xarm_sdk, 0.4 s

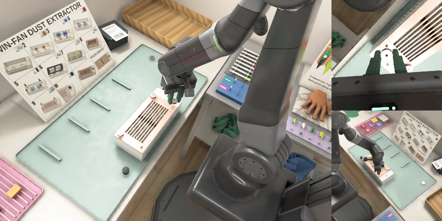R 373 -118 132, 0 0 -100, 63 78 0, 24. Base. Camera 205 380 790, 21 -54 -82, -85 -51 12
arm.set_servo_cartesian([372.7, -118.0, 131.6, -179.9, -0.2, 140.8])
arm.set_gripper_position(184)
base.move(0.0, 0.0, 0.0)

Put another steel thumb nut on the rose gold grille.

arm.set_servo_cartesian([372.8, -118.4, 97.9, -179.9, -0.2, 140.8])
arm.set_gripper_position(71)
base.move(0.2, 0.0, 0.0)
